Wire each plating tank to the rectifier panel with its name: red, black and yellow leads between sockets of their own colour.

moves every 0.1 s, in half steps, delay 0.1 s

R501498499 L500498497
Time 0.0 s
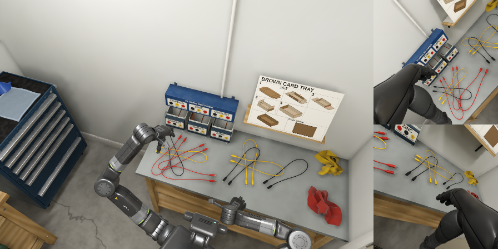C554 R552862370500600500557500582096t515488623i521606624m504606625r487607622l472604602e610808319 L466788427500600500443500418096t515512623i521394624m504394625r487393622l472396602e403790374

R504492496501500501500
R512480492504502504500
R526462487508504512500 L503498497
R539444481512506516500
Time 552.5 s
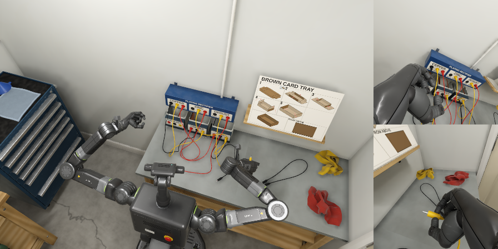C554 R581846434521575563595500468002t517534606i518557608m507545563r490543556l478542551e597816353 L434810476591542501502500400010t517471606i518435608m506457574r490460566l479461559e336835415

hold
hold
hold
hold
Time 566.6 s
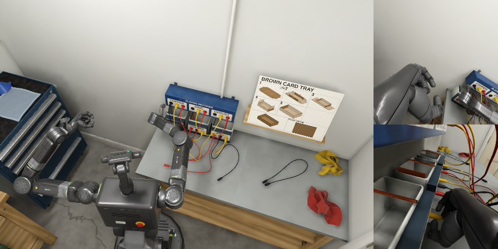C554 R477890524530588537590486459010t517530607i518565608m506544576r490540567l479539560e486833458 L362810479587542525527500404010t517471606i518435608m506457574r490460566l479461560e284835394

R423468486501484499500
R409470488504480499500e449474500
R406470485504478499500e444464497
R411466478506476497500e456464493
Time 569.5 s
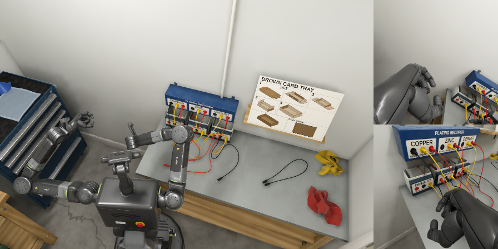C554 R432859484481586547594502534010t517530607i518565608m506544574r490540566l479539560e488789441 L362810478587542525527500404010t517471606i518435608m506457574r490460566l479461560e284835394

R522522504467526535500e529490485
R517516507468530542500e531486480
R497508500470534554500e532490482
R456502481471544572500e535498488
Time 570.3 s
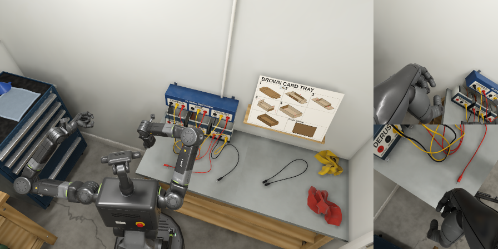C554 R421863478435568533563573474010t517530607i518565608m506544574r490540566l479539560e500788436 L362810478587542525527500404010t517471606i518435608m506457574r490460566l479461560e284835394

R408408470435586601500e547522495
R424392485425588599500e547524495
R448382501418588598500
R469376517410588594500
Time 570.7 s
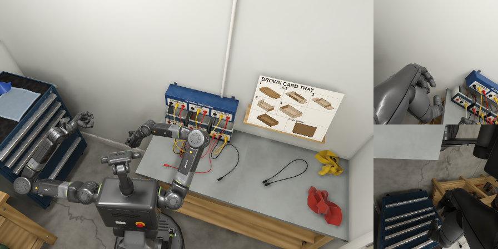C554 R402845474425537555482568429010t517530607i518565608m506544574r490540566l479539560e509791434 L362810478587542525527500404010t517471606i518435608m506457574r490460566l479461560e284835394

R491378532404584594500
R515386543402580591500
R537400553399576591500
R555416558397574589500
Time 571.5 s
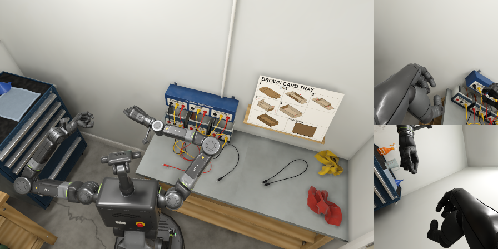C554 R412810492451554568434425511010t517530607i518565608m506544574r490540566l479539560e525800429 L362810478587542525527500404010t517471606i518435608m506457574r490460566l479461560e284835394

R597508539418560573500e532518482
R595522528424558568500
R591532518430556560500
R586538506438552553500
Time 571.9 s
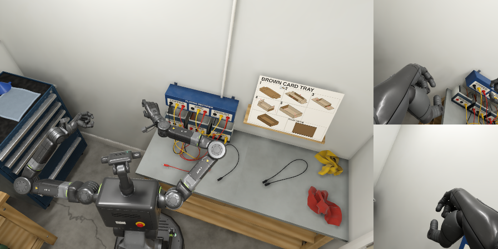C554 R430811500446563556491430571010t517530607i518565608m506544574r490540566l479539560e532805426 L362810478587542525527500404010t517471606i518435608m506457574r490460566l479461560e284835394

R579540499444548545500
R571542493450546540500
R563538486457540533500
R553536484463536528500
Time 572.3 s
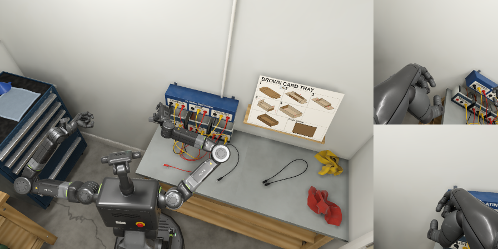C554 R446819501442565549537467587010t517530607i518565608m506544574r490540566l479539560e536808423 L362810478587542525527500404010t517471606i518435608m506457574r490460566l479461560e284835394

R545530484468530521500
R536524484474524516500
R528518486481518512500
R518512490488512508500
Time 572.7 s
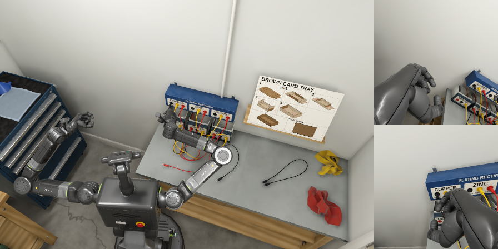C554 R455826498442566547558494581010t517530607i518565608m506544574r490540566l479539560e538809421 L362810478587542525527500404010t517471606i518435608m506457574r490460566l479461560e284835394

R509506495
R503500497499502501500
hold
R501498499
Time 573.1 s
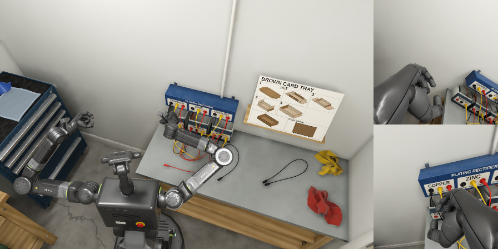C554 R457828496442567547563500578010t517530607i518565608m506544574r490540566l479539560e539810420 L362810478587542525527500404010t517471606i518435608m506457574r490460566l479461560e284835394

hold
R503500497
R509502492499498499500
R519508485499494499500
R538512474497486497500
R557520459497478497500
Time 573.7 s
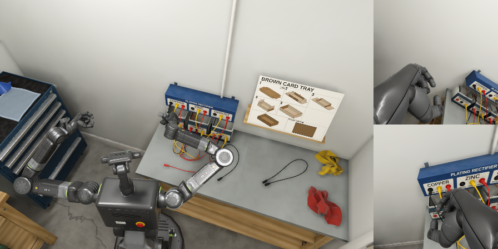C554 R458828495442567545562500579010t517530607i518565608m506544574r490540566l479539560e540811419 L362810478587542525527500404010t517471606i518435608m506457574r490460566l479461560e284835394

R580524442496468493500
R596528430495462491500
R605530425496458490500
R608532422496458490500
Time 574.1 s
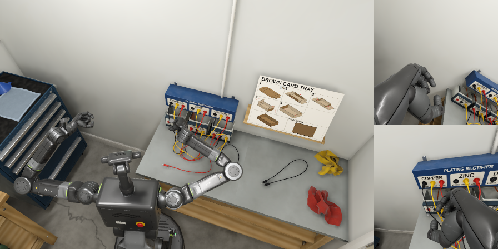C554 R472833485437571532546500589010t517530607i518565608m506544574r490540566l479539560e552822402 L362810478587542525527500404010t517471606i518435608m506457574r490460566l479461559e284835394

R609532421496456490500
R606532421498456489500
R606532421498454489500
R606532421499454487500
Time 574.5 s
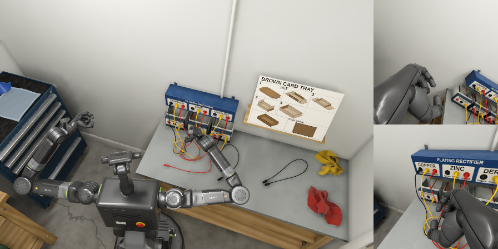C554 R492840469436575513519500598010t517530607i518565608m506544574r490540566l479539560e558836378 L362810478587542525527500404010t517471606i518435608m506457574r490460566l479461560e284835394

R606532424501454489500e491540433
R605536422501456489500e490538447
R603540423501456489500e491530460
R603542423502456487500e491526465
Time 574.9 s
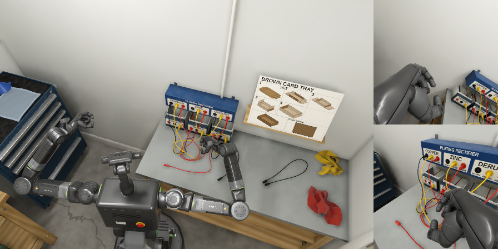C554 R513847452440580495490499599010t517530607i518565608m506544574r490540566l479539560e557845363 L362810478587542525527500404010t517471606i518435608m506457574r490460566l479461560e284836394

R605548425502456487500
R599554427502458487500
R591568434501460489500
R580584442502464490500
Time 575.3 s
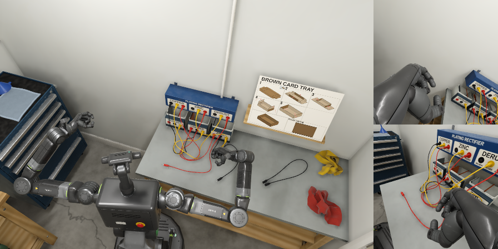C554 R533856437449584481463499593010t517530607i518565608m506544574r490540566l479539560e555849356 L362809478587542525527500404010t517471606i518435608m506457574r490460566l479461560e283835394

R557604459502474493500e493512480
R535618474500484494500e491514478
R516612488499492496500e492514483
R509596495500496497500
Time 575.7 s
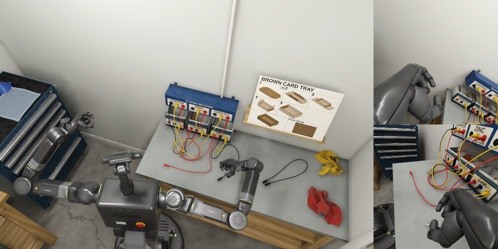C554 R546875427457586474447499585010t517530607i518565608m506544574r490540566l479539560e554851352 L362810478587542525528500404010t517471606i518435608m506457574r490460566l479461560e284835394

R503570500
R499544501
R499522501
hold
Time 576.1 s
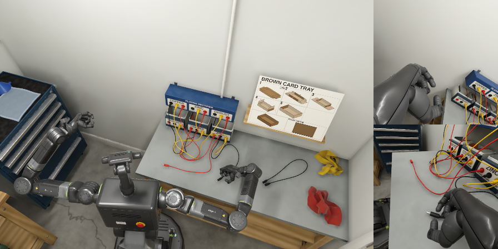C554 R547890427458587473445500584010t517530607i518565608m506544574r490540566l479539560e553852351 L362809478587542525528500404010t517471606i518435608m506457574r490460566l479461560e284835394

hold
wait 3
R497498505
hold
hold
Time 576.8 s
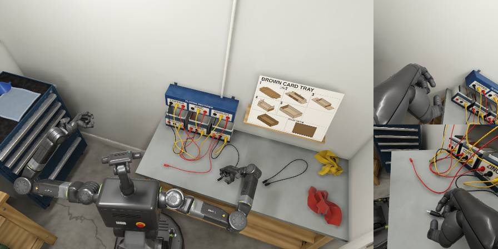C554 R547891427458587473445500584010t517530607i518565608m506544574r490540566l479539560e553852351 L362809478587542525527500404010t517471606i518435608m506457574r490460566l479461560e284835394

R499498501
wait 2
R495506507
R489516512
R483530520
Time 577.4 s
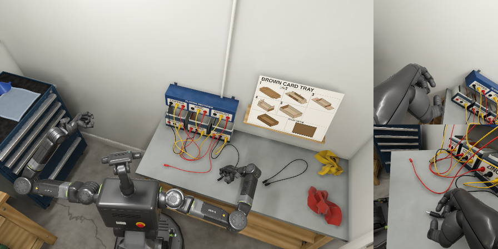C554 R546891427458587473445500584010t517530607i518565608m506544574r490540566l479539560e553852351 L362809478587542525527500404010t517471606i518435608m506457574r490460566l479461560e284835394

R482538524
R485538522
R489534515
R495526507
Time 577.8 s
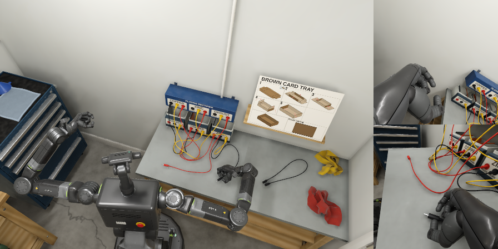C554 R543898431458587473445500584010t517530607i518565608m506544574r490540566l479539560e554851354 L362809478587542525528500404010t517471606i518435608m506457574r490460566l479461560e284835394

R497522503500500500500
R499518501
R499514501
R500508500
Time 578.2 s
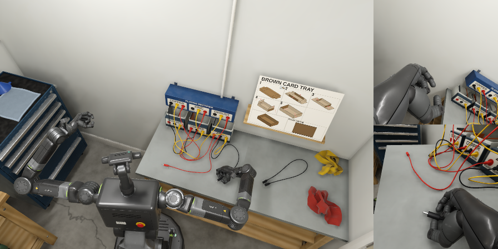C554 R543903432458587473445500584010t517530607i518565608m506544574r490540566l479539560e555850355 L362809478587542525527500404010t517471606i518435608m506457574r490460566l479461560e284835394

Re497510497
hold
hold
hold
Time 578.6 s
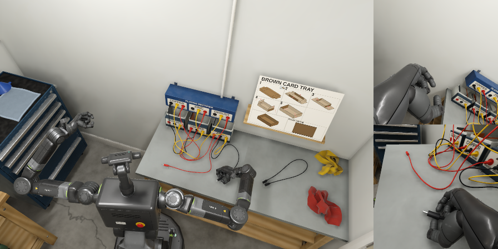C554 R543903432458587473445499584010t518529606i518564607m506544574r490540566l479539560e555851356 L362809478587542525527500404010t517471606i518435608m506457574r490460566l479461560e284835394

Ri500500501
Rt499505501i500496501
hold
Ri500495500
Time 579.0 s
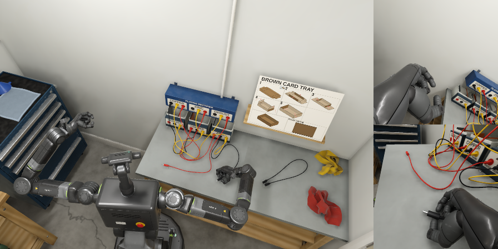C554 R543903432458587473445499584009t518530606i518564608m506544574r490540566l479539560e555851356 L362810478587542525527500404010t517471606i518435608m506457574r490460566l479461560e284835394

Rt499502500i500495500
Ri500495500
Rt499502500i500498500
Rt500501498i501497498m500500499r500500499
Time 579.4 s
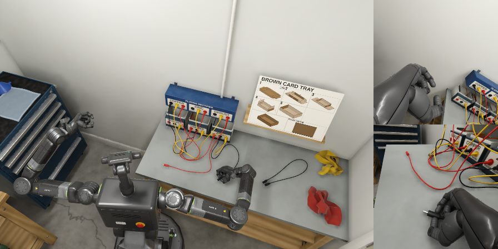C554 R543903432458587473445499584003t518534606i518559608m506544574r490540566l479539560e555851356 L362809478587542525527500404010t517471606i518435608m506457574r490460566l479461560e284835394

Rt500506496i501494496m500500497r500500497l500500498
Rt500510494i502489494l501500497
Rm500500497r500500497
R500498500t500510496i502490496m500500497r500500497l501501497
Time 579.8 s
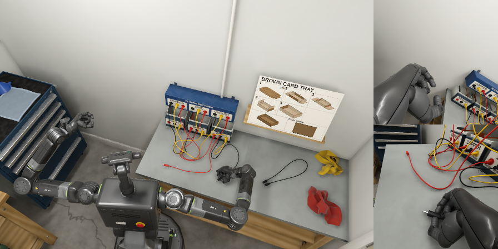C554 R543904432458587473445499584001t519535605i519557606m506544572r490540564l479539558e555851355 L362809478587542525527500404010t517471606i518435608m506457574r490460566l479461560e284835394

R501490499m500500497
R501480499m500500497r500500497l500500498
R500472500t500506497i500494497m500500497r500501497l500500498
R499462501497504500500t501503498i500496498m500500497l500500498
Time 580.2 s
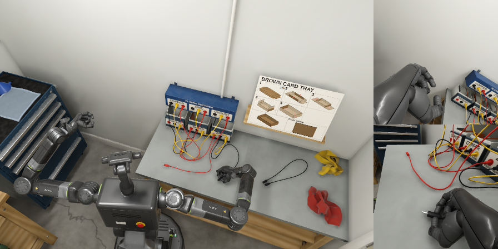C554 R543902432458587473445500584001t518535606i520557607m506544568r490540561l479540555e554851355 L362809478587542525527500404010t517471606i518435608m506457574r490460566l479461560e284835394

R499448499496508504500m500500497r500501497l500501498
R500432500494516508500m500500497l500501498
R500418500492524512500t500504498r500501498
R500410500492530515500
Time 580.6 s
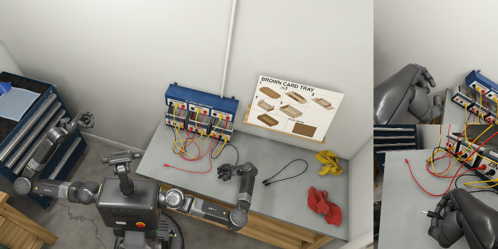C554 R543893432455585473450500586001t518534606i519557607m506544565r490541558l478540552e554851353 L362809478587542525527500404010t517471606i518435608m506457574r490460566l479461560e284835394

R500408500493532517500m500501499r500501499l500501499e491510478
R500406500493534517500e491516481
R500406500493534517500
R500408500495532518500r500502499
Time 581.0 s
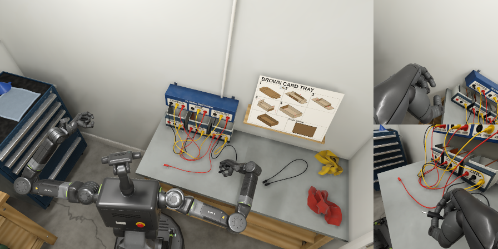C554 R543875432441579481469500595002t518534606i519557607m506545563r490542556l478541551e552853349 L362809478587542525527500404010t517471606i518435608m506457574r490460566l479461560e284835394

R499412501496530517500
R499428501498526515500
R499444501499518511500
R499466501498512507500
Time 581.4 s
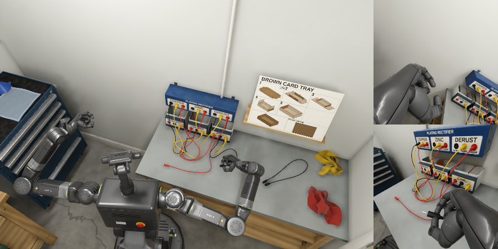C554 R542858432430571492489500599002t518534606i519557607m506545563r490543555l478542551e551853347 L362809478587542525527500404010t517471606i518435608m506457574r490460566l479461560e284835394

R499484501
hold
hold
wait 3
R499502501
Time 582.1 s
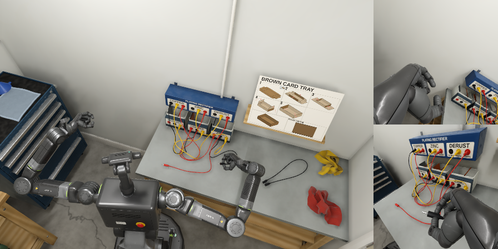C554 R542854432428569495494501600002t518534606i519557607m506545563r490543555l478542551e551853346 L362809478587542525527500404010t517471606i518435608m506457574r490460566l479461560e284835394

hold
hold
R501498501
hold
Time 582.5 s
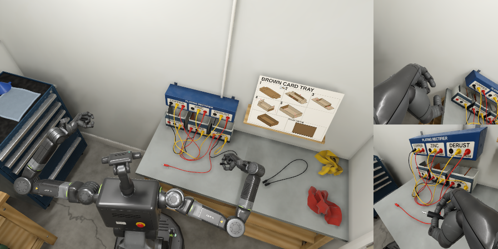C554 R542854432428569495494501600002t518534606i519557607m506545563r490543555l478542551e551853346 L362809478587542525527500404010t517471606i518435608m506457574r490460566l479461560e284835394

R500498503t500505498i501495498
R492498510501506499500t500506497i501494497
R483496518503514497500
R474492528502526496500t501507497i501492497e492508485
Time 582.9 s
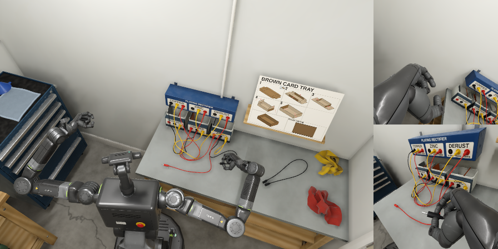C554 R541854433428569497497500600002t517535606i519557607m506545563r490543555l478542551e551853346 L362809478587542525527500404010t517471606i518435608m506457574r490460566l479461560e284835394

R465488542502536493500e492506485
R456486553500548492500e492500483
R448486562502556490500e495490486
R445486565502558490500t501510495i502491495e501480499
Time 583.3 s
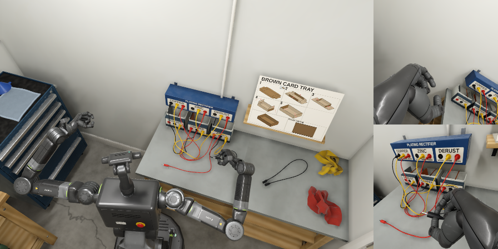C554 R535852442433573516523499597002t517534606i519556608m506545563r490543555l478542551e550854343 L362809478587542525527500404010t517471606i518435608m506457574r490460566l479461560e284835394

R444484566502558490500t501512494i502490494e511470515
R443484565501558489500t501510495i501491495e522462539
R443486565499558490500t501508496i500493496
R444484566499560490500t501509496i501492496
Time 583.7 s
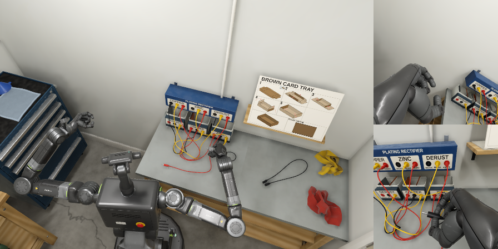C554 R525850455450577539557496582001t517534606i519556608m506545563r490543555l478542551e551849345 L362809478587542525528500404010t517471606i518435608m506457574r490460566l479461560e284835394

R445484568498560491500t502511495i502491495
R447482569498562491500t502512494i502489494
R447482569496560493500t502514492i503488492
R447484569495560494500t502515491i503486491
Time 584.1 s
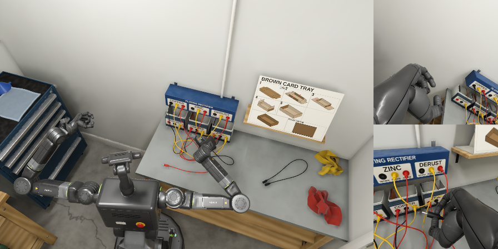C554 R515847469473581553584493554001t517535606i519556608m506545563r490543555l478542551e558839371 L362810478587542525528500404010t517471606i518435608m506457574r490460566l479461560e284835394

R445484568493560493500t502517490i503485490e446438710
R449488560492554494500e431424669 Le499500499
R453488550492548494500e426394615
R459488547493546495500t502516491i502486491e413378586
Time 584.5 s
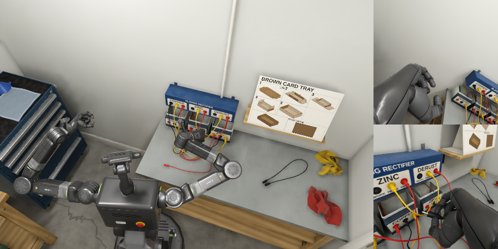C554 R506845482497584555598491520001t517535606i519556607m506545563r490543555l478542551e550827410 L362810478587542525528500404010t517471606i518435608m506457574r490460566l479461560e284835394

R457484554493550495500i502485490e392368578
R455486564490554495500e370384579
R455488575490556495500e357410580
R460494581492552497500t503517490e360444575
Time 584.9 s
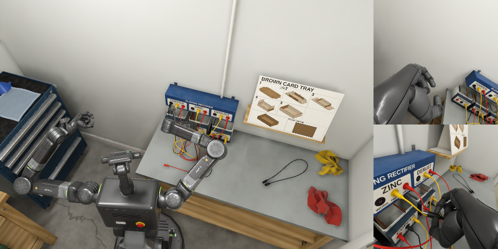C554 R498843493517586547598487487001t517535606i520556607m506545563r490543555l478542551e530803426 L362810478587542525528500404010t517471606i518435608m506457574r490460566l479461560e284835394

R474500579494538500500e379466557
R495508575497524500500e409486542
R511510566500512500500e445506531
R518512556e469516525
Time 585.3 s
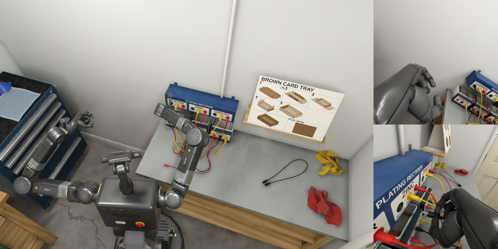C554 R494843508529588538592485464001t517535606i520556607m506545563r490543555l478542551e507795438 L361810479587542525528499404010t517471606i518435608m506457574r490460566l479461560e284835394

R517512543
R513508529t503516491i502485491
R506502513t502512494i501489494
Rt502507496i501493496m500501499
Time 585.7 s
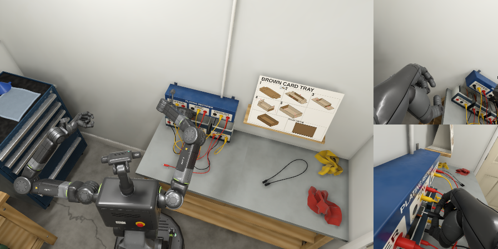C554 R497846516529588538592485463001t517535606i519556607m506545563r490543555l478542551e502798443 L362810478587542525527500404010t517471606i518435608m506457574r490460566l479461560e284835394

R501498499
Ri501493496
Rt501508496
hold
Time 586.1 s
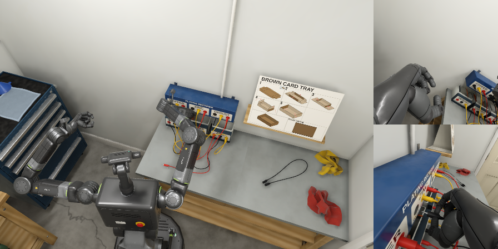C554 R497846516529588538592485463002t518534606i519556608m506546562r490543555l478542551e502798443 L362810478587542525527500404010t517471606i518435608m506457574r490460566l479461560e284835394

R503498497
R503498495
hold
R503498495
